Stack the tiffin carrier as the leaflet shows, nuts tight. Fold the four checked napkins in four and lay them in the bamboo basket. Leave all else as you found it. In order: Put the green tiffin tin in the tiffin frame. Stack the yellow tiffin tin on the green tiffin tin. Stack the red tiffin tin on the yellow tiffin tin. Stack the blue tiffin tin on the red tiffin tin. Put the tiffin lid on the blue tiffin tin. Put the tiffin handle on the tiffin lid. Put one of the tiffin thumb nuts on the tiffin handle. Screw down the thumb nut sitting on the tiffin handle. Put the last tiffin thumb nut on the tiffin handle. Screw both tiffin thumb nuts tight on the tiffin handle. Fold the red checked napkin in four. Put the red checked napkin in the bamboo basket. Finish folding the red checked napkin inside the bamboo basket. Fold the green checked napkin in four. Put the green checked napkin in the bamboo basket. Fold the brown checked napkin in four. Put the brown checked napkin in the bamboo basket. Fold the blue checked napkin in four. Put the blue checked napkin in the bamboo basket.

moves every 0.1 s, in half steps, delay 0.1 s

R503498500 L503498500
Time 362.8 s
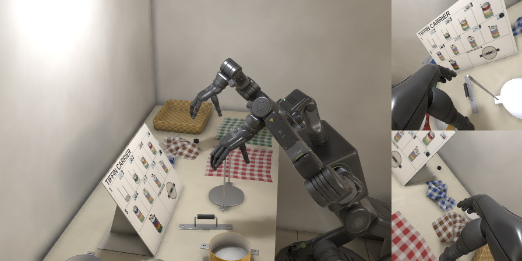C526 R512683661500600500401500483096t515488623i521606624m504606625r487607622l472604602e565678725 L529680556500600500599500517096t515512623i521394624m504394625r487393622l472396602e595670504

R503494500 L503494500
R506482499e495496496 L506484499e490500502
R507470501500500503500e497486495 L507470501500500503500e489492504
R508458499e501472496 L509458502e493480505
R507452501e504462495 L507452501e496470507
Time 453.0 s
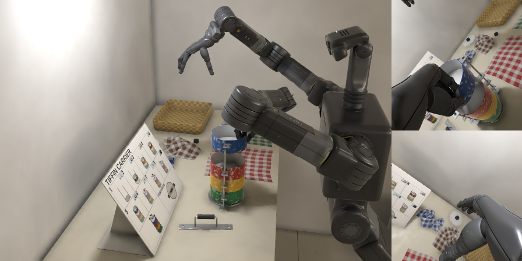C526 R501624628500600500402500520096t515488623i521606624m504606625r487607622l472604602e580619658 L545672583487599505578514440000t516462624i521449626m503454624r487454622l473450609e531607499

L501514496
L501516498
L501516498t496465481i497522489l498501500
L501514498
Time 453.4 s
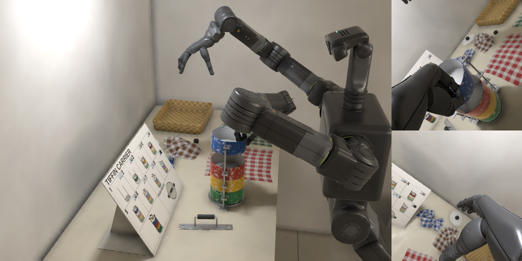C526 R501624628500600500402500520096t515488623i521606624m504606625r487607622l472604602e580619658 L545675582486599505578514439000t516462624i521449626m503454624r487454622l474450609e530609500

L503508497
L503504497
hold
hold
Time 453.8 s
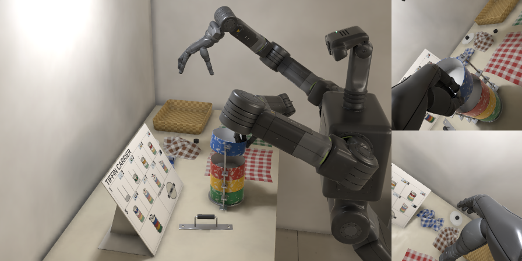C526 R501624628500600500402500520096t515488623i521606624m504606625r487607622l472604602e580619658 L544677582486599505578514440000t516462624i521449626m503454623r487454621l473450609e530610500

hold
L503494497
L503490497m502505497l497501500
L501484496
L501478496
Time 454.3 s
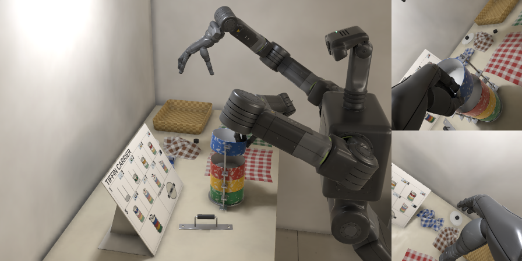C526 R501624629500600500402500520096t515488623i521606624m504606625r487607622l472604602e580619658 L545676582486599505578514439000t516462624i522449626m504453623r487454621l472450610e530609500

L500476497502502501500
L500476497502502501500
L500480497m501506497r502505497l499503499
L500484497
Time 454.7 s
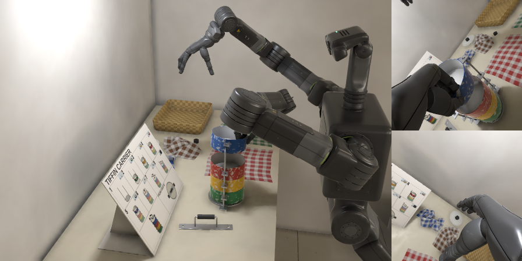C526 R501623628500600500402500520096t515488623i521606624m504606625r487607622l472604602e580618658 L544672582486599506578514439000t516462624i522449626m504453623r487454622l472450610e531608498

L500490497
hold
hold
hold
L503496497501502498500
